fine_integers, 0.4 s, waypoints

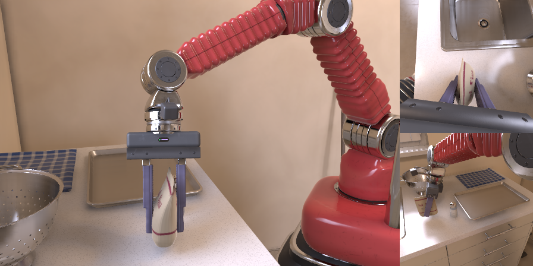R 311 615 47, -18 29 -94, 84 54 0, 42. Camera -17 1080 376, 47 -84 -27, -88 -48 0
31059,61463,4734,-13558,-24820,-2412,4184

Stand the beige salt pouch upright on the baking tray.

38544,58245,7865,-13566,-24820,-2420,3888
